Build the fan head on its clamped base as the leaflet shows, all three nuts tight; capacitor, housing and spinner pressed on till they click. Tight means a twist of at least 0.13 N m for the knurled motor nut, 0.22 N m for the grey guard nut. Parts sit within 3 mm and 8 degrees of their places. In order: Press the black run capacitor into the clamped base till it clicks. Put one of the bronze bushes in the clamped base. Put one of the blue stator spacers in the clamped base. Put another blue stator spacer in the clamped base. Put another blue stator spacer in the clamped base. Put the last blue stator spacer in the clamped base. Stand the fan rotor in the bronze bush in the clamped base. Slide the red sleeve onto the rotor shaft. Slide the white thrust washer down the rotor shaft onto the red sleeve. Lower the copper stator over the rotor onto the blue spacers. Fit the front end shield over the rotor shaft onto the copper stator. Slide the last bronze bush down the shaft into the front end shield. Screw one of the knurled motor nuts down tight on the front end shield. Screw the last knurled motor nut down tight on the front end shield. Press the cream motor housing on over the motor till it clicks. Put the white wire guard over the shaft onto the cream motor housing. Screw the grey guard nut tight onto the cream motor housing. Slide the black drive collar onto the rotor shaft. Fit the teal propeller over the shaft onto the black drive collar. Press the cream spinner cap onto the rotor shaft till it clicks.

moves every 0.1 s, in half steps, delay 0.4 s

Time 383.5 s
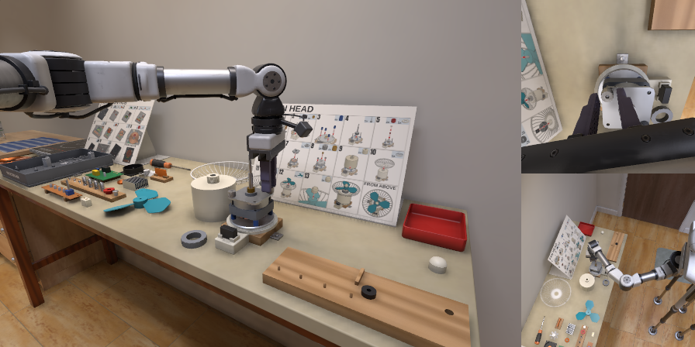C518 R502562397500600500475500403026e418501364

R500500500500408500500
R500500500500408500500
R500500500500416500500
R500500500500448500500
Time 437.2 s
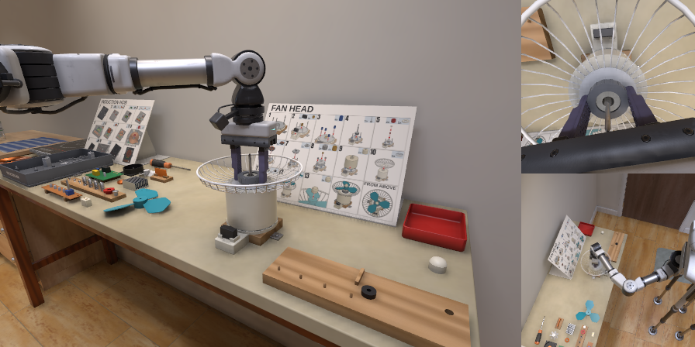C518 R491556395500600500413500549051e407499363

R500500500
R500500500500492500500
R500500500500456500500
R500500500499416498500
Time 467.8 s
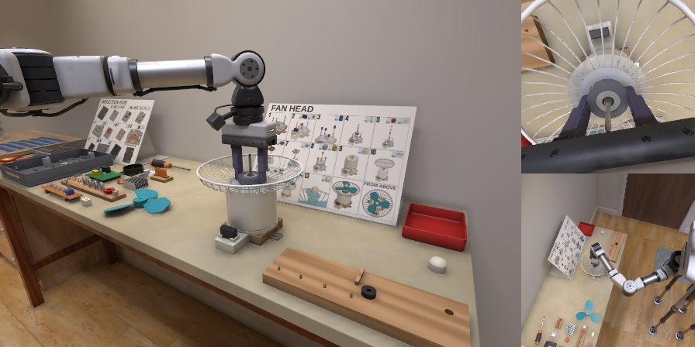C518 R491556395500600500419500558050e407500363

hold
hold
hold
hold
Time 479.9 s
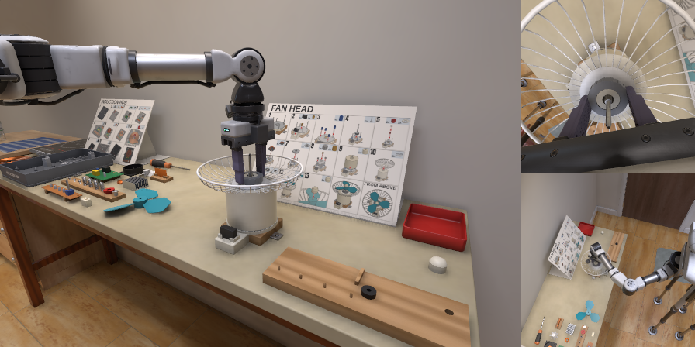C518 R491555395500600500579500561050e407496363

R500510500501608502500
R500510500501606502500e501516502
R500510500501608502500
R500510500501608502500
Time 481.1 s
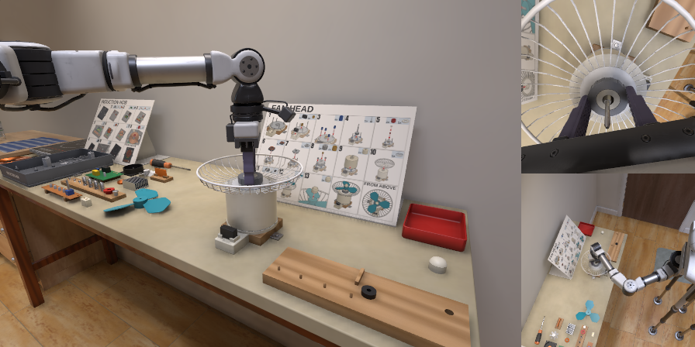C518 R491555394500600499488499401050e407498363

R500510500502608499500e498510501
R500508500502608499500
R500510500502608499500
R501508502502608499500
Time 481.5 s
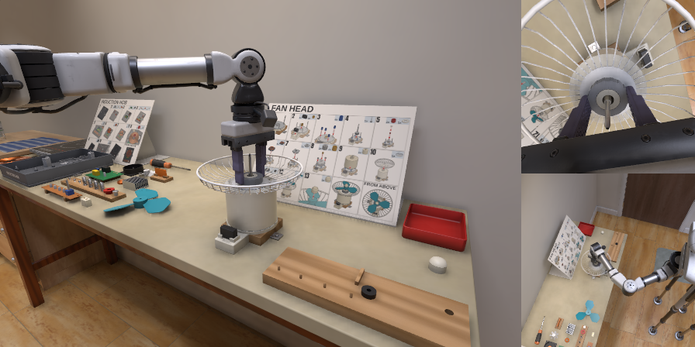C518 R491555395500600499421499438050e408499363

R501508502500608500500
R501508502500608500500
R500508500502608499500e497510499
R500508500502600499500
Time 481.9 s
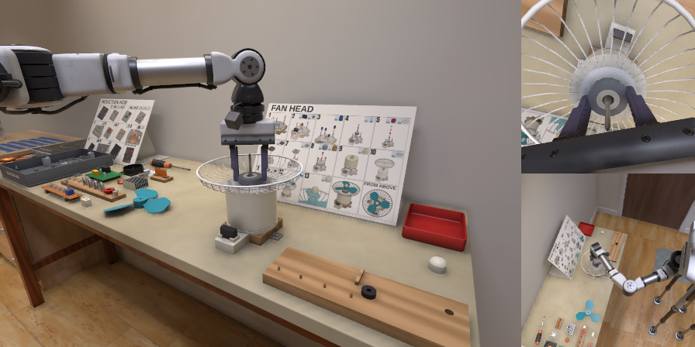C518 R491555394500600500401500512050e407499363

R500508500500564500500
R500508500500526500500
hold
hold
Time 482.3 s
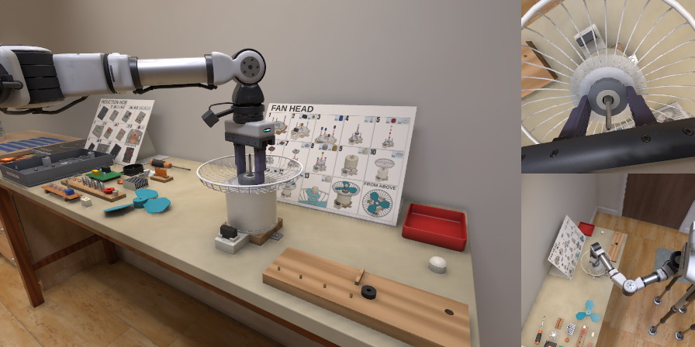C518 R491555395500600500438500578050e408499363

R500516500
R500526500
R500534500
R499540498
hold
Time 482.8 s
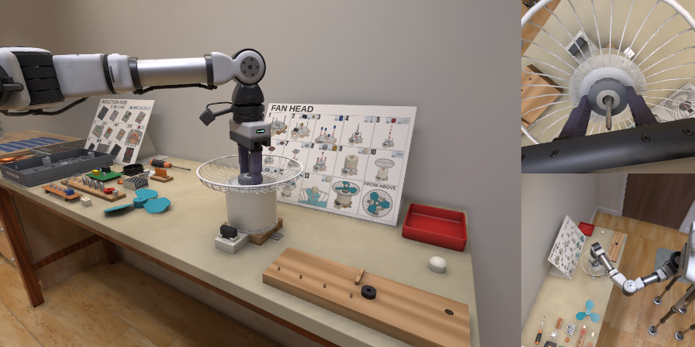C518 R491555395500600500454500589050e407500363

R499542498
hold
hold
R499524498
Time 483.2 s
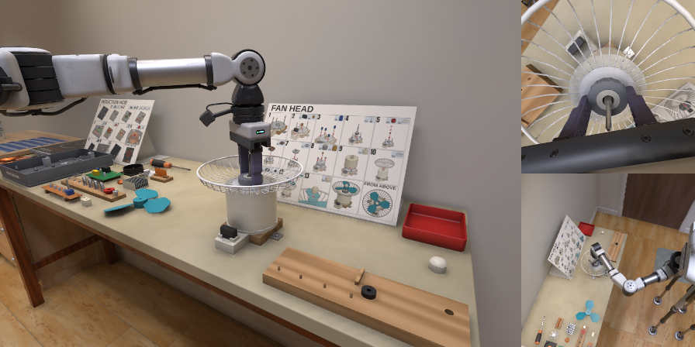C518 R491555395500600501454499589050e408500363

R499506498
R499498498
R499492498498500501500
R499490498
hold
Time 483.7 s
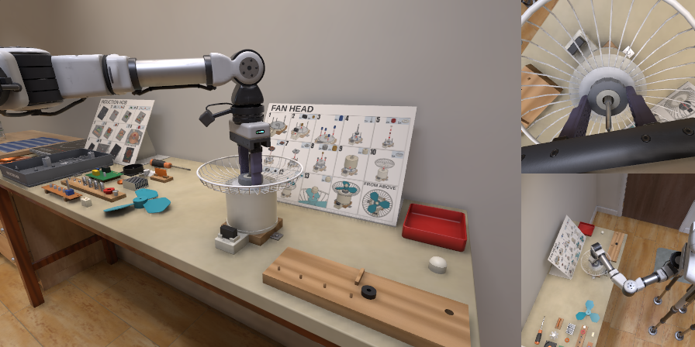C518 R491555395500600501454499589050e407500363

hold
R500494500
R500496500498500501515
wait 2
R499500498
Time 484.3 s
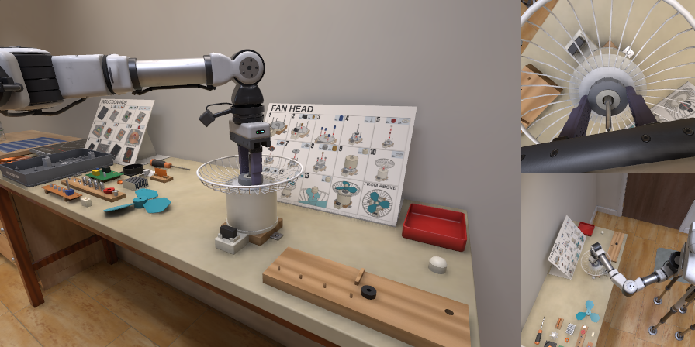C518 R491555395500600501454499589050e407500363

R499504498498492501500
R500504500498456501500
R500502500500418500500
R500500500500398500500
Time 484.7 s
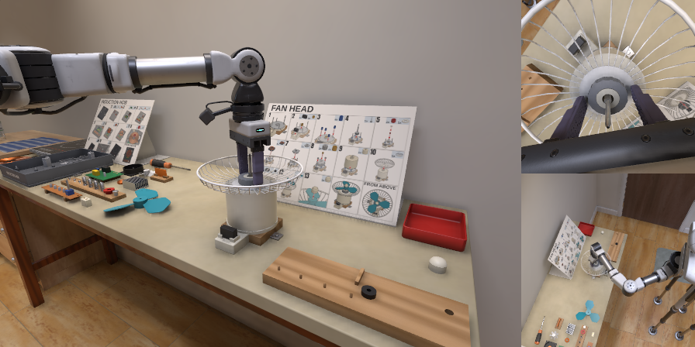C518 R491555395500600500454500589065e407499363

R500500500500394500500
R500500500499394498500e497504499
R500500500499394498500
R500500500500394500500
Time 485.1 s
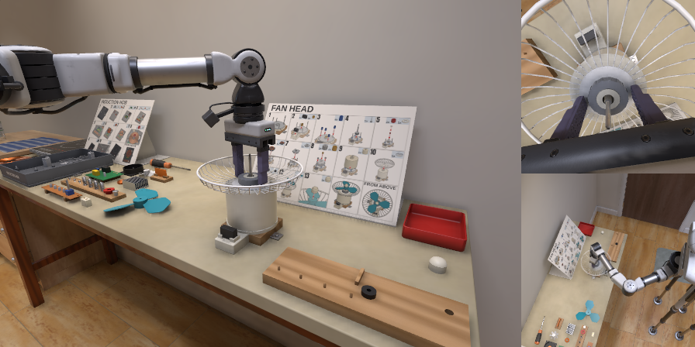C518 R491555395500600500423500564065e407499363

R500500500500394500500
R501502497500394500500
R500502500500394500500
R500500500499394498500e501504502
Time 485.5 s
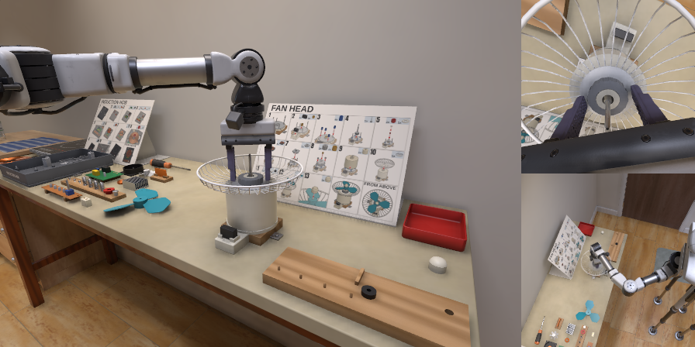C518 R491555395500600500400500490065e407499363

R500500500499394498500
R500500500500394500500
R500502500500394500500
R500500500502392499500
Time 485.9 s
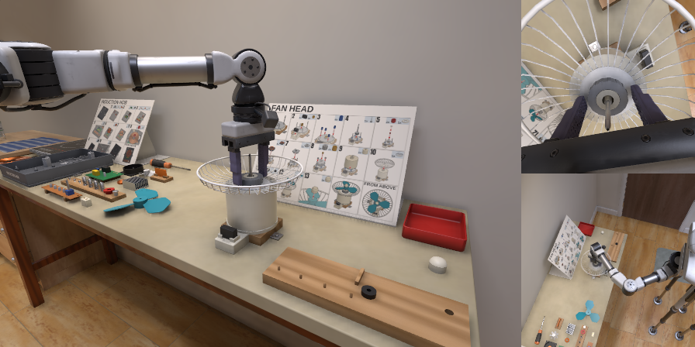C518 R491555395500600500436500423065e408498363

R500500500500392500500
R500498500500394500500
R500500500500394500500
R500500500500394500500
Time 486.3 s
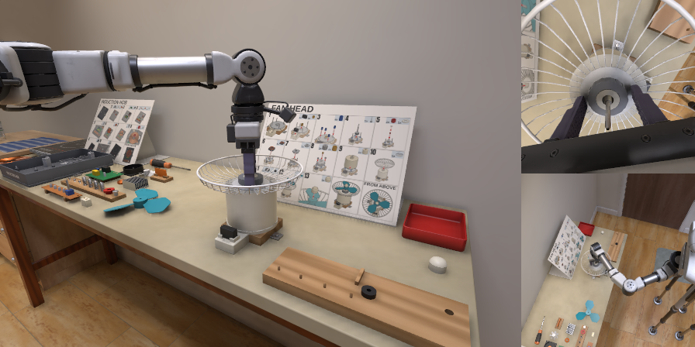C518 R491555395500600500509500400065e407498363

R500500500499394498500
R500500500500394500500e497504499
R500500500500394500500
R500500500500394500500
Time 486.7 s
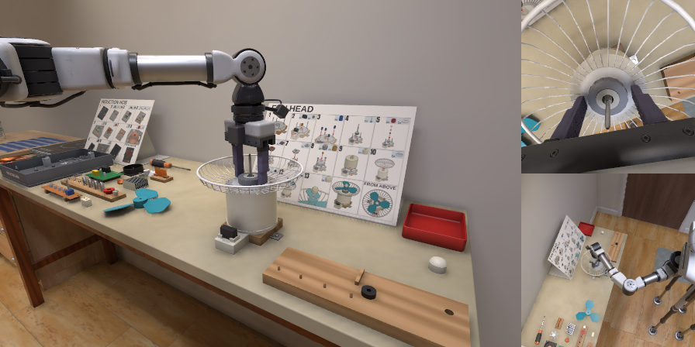C518 R491555395500600500577500437065e407497363

R500500500500400500500
R500500500500438500500
R500500500500478500500
R500500500500496500500
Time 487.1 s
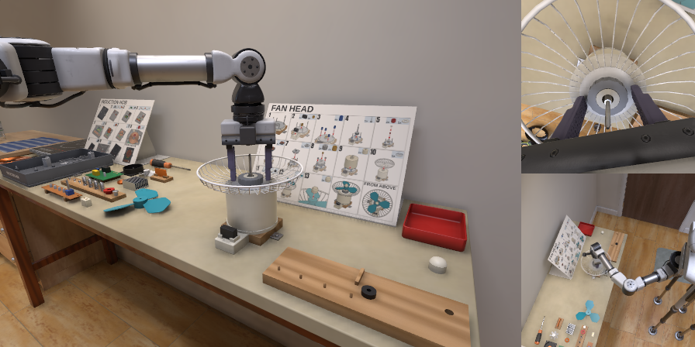C518 R492555395500600500600500510065e407497363

R500500500500500500460
R500500500500500500460
R500500500500500500460
hold
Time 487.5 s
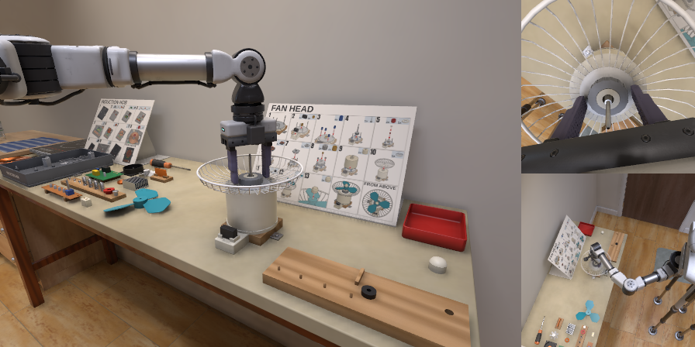C518 R491555395500600500589500546065e407496363

hold
R500500500500500500460
R500500500500500500490
R500502500500500500490
R500506500500508500490
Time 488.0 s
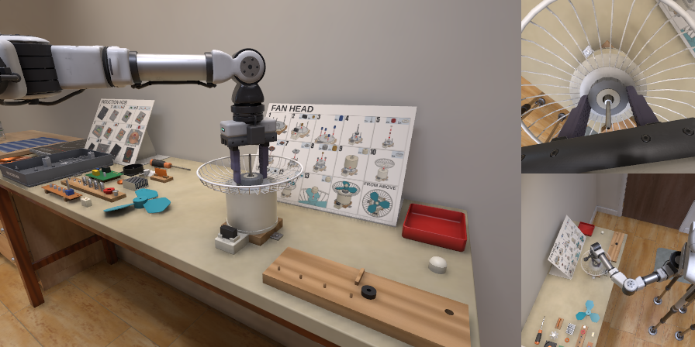C518 R491555395500600500589500546051e407496363

R500506500500546500500
R500506500500588500500
R500506500500608500500
R500506500500612500500
R500506500500612500500
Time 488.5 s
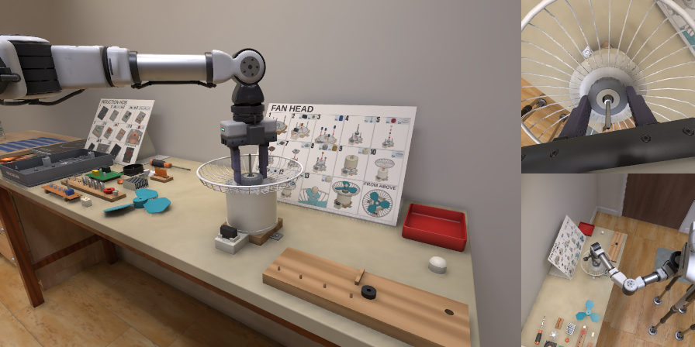C518 R491555395500600500591500541050e408496363

R500506500500614500500
R500506500500614500500
R500506500500614500500
R500506500502612499500e501512502
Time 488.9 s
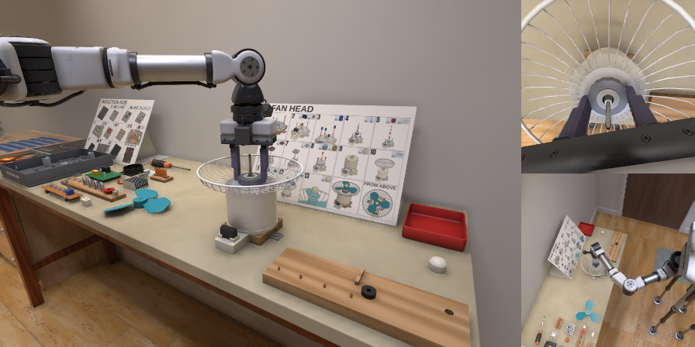C518 R491555395500600500594500465050e407496363

R500506500502612499500
R500504500503614501500
R502504499503614501500
R502504499502612499500
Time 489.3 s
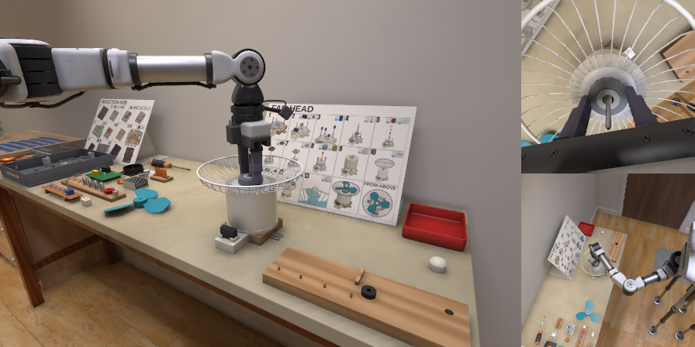C518 R491555395500600499538499408050e407497363

R500504500502606499500e497508499
R500504500502568499500
R502504499502526499500
hold
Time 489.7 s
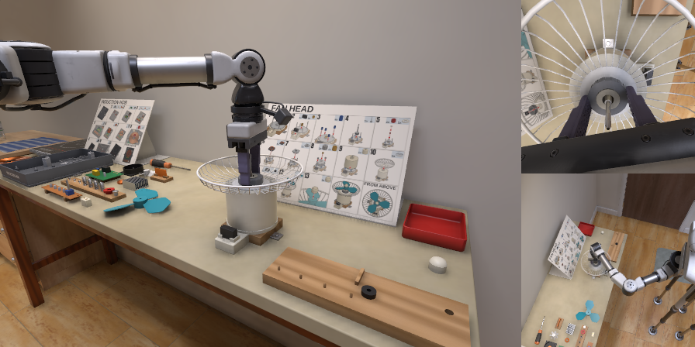C518 R491555395500600499458499409050e407498363

hold
R500504500502544499500
R500504500502580499500
R500504500502560499500
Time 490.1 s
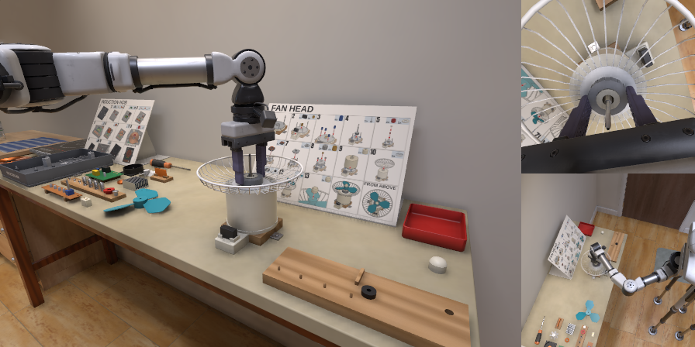C518 R491555395500600499426499432050e407499363

R502504499502524499500
hold
hold
R500504500502522499500
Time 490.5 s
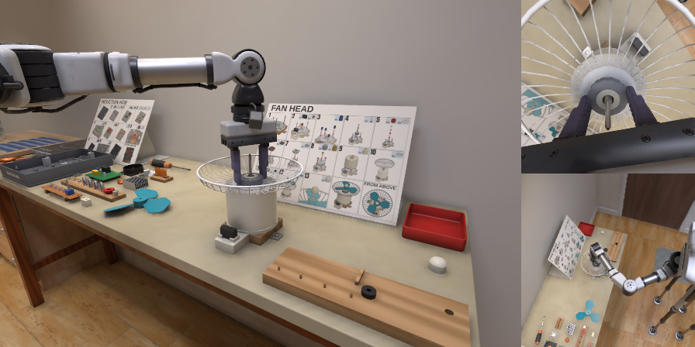C518 R491555395500600499408500461050e408499363

R500504500502540499500
R500504500502530499500
hold
hold
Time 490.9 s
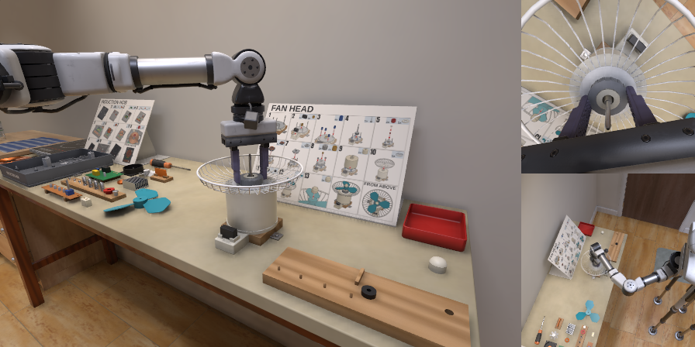C518 R491555395500600499406500467050e408499363

R502504499502522499500
R502504499502540499500
R500504500502532499500
hold
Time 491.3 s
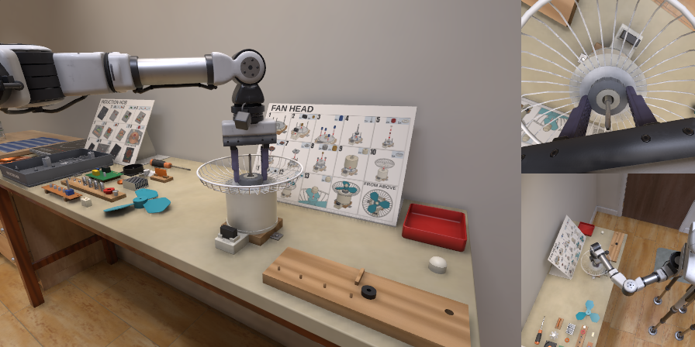C518 R491555395500600499401500483050e408499363

hold
hold
R501504497502522499500
R499504498502540499500
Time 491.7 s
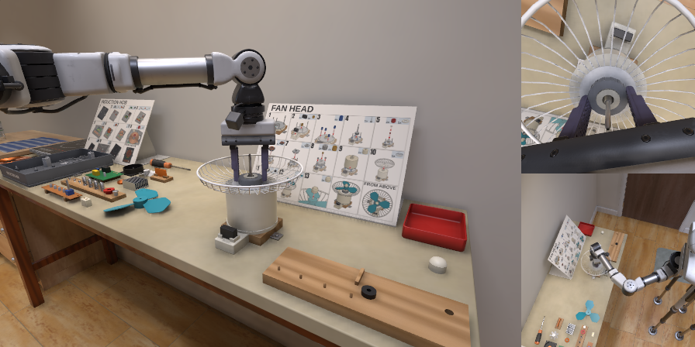C518 R491555395500600499400500503050e408499363

R500504500502530499500
R500504500502512499500
hold
hold
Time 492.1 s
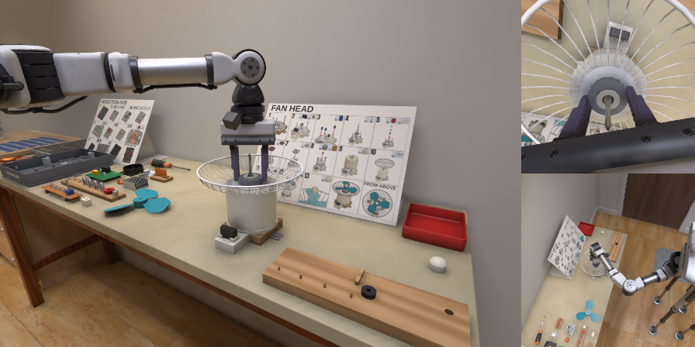C518 R491555395500600499401500513050e408499363

R499504498502522499500
R499504498502540499500
R499504498502530499500
R500504500502512499500
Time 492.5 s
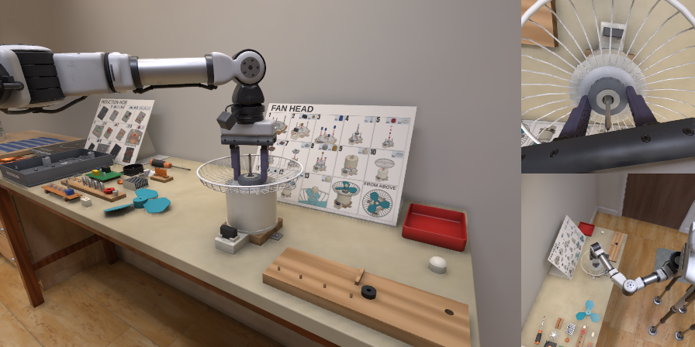C518 R491555395500600499402500522050e408499363

hold
hold
R499504498502522499500
R499504498502540499500
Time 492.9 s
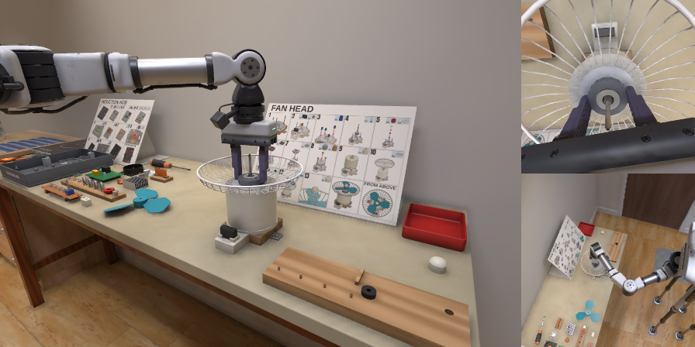C518 R491555395500600499408500540050e408499363

R499504498502530499500
R499504498502512499500
hold
hold
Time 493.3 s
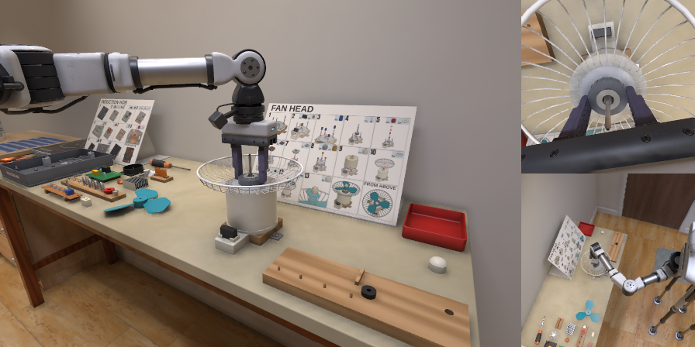C518 R491555395500600500413500549050e408499363

R499504498502514499500
R499504498502524499500
R499504498502518499500
hold
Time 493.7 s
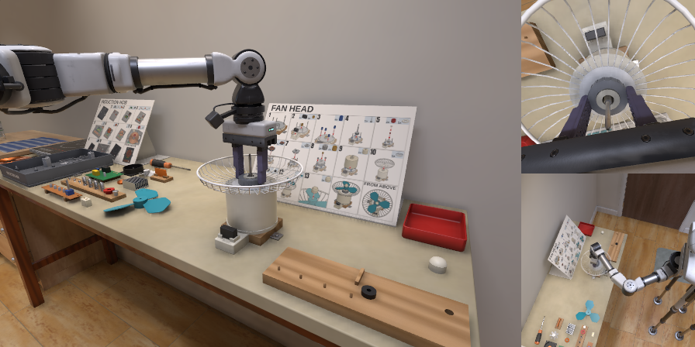C518 R491555395500600500417500556050e408499363

hold
R499504498500510500500
R499504498500518500500
hold
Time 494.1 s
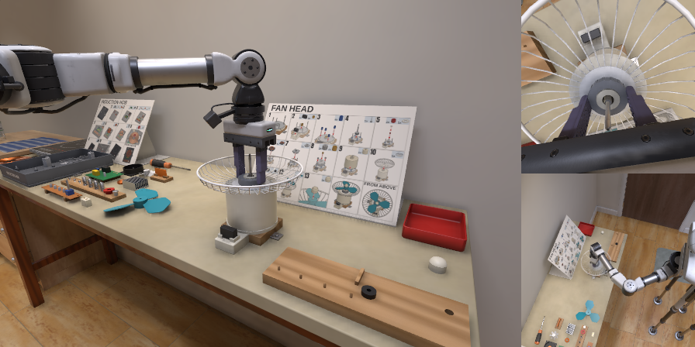C518 R491555395500600500423500564050e408499363

hold
hold
R499500498
R499498498502500499500
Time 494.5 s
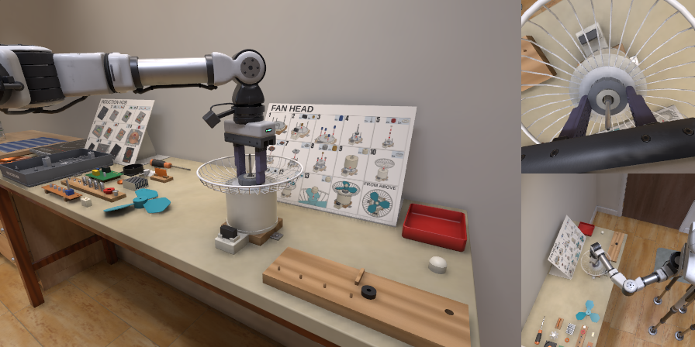C518 R491555395500600500427500569050e408499363

R499494498
R499492498
hold
hold
R499494498
R499496498500500500516
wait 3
R500498500
hold
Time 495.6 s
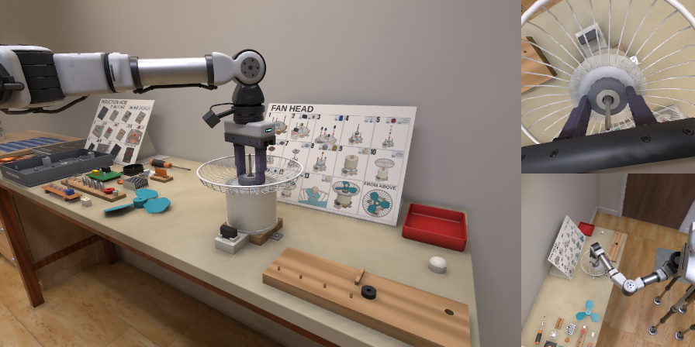C518 R491555395500600500428500569050e408499363

R500502500500494500500
R500500500500458500500e497504499
R500500500500418500500
R500500500500400500500
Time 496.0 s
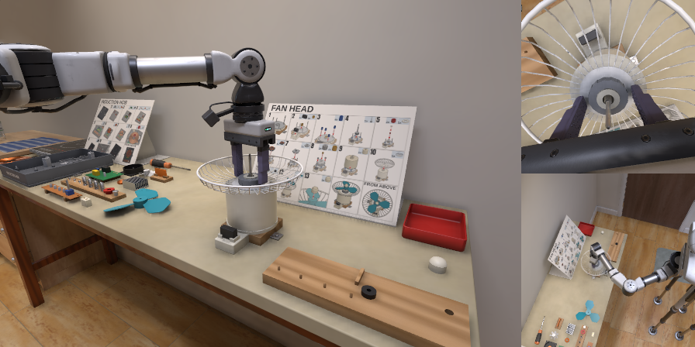C518 R491555395500600500428500569066e407499363

R500500500500396500500
R500500500499396498500
R500500500501396497500
R500500500500396500500
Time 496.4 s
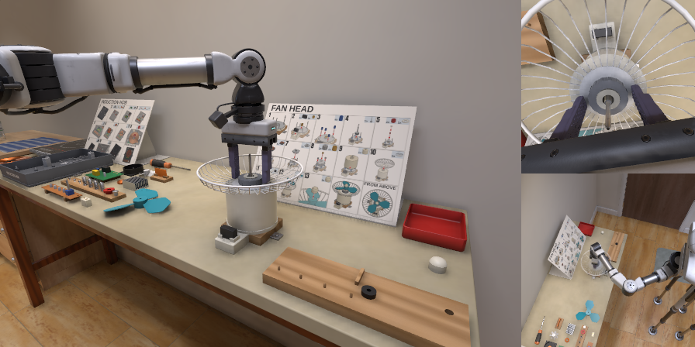C518 R491555395500600500407500536066e408499363

R500500500500396500500e500502500
R500500500500396500500
R500500500500396500500
R500500500500396500500
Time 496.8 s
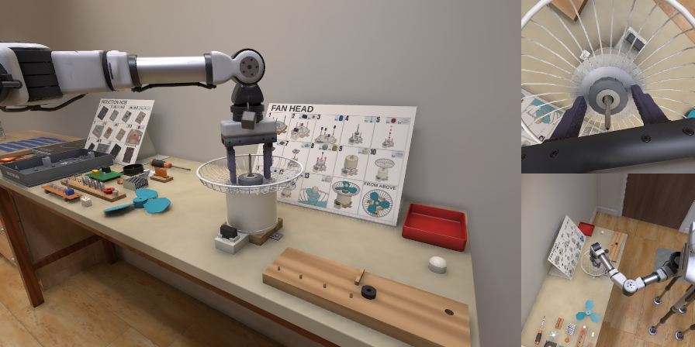C518 R491555395500600500408500461066e407498363

R500496500499404498500
R500482500499440498500
R500464500500476500500
R502436499
